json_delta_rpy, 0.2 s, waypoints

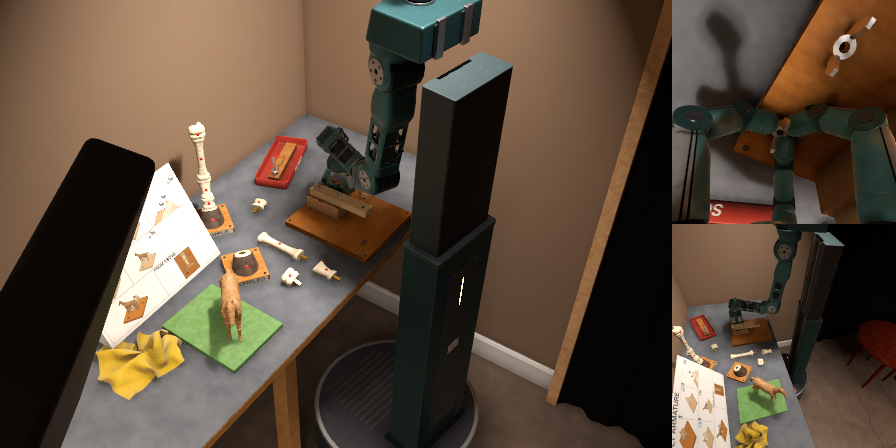R 392 -154 816, 0 0 -100, -18 98 0, 9, tips 0 -15 136, 9 5 135, -11 7 136. Base. Camera -883 1183 2252, 53 -54 -65, -72 -70 0

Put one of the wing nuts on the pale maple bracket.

{"arm": {"position": {"x": 0.0, "y": 0.0, "z": 30.0}, "grip": 0.00, "thumb": {"thumb_x": 0.0, "thumb_y": 6.0, "thumb_z": -3.0}, "index": {"index_x": -2.5, "index_y": -1.7, "index_z": -2.3}, "middle": {"middle_x": 5.4, "middle_y": -4.1, "middle_z": -3.6}}}
